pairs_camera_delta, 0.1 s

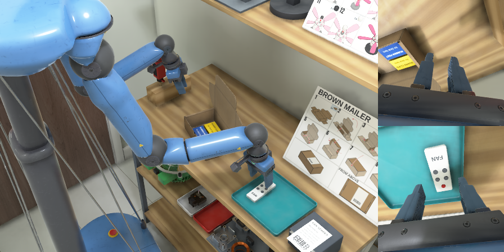R 244 175 1615, 18 66 73, -64 -48 60, 60. L -26 -154 1915, 29 66 70, 12 -75 66, 28. Base. Camera 1282, -5 -75 -65

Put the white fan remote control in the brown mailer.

R: position x=-1 y=+0 z=+0 rotation rx=-0.5 ry=-0.1 rz=+0.0 grip=-4 | L: position x=+0 y=+0 z=+0 | base forward=+0 left=+0 turn_left=+0.0
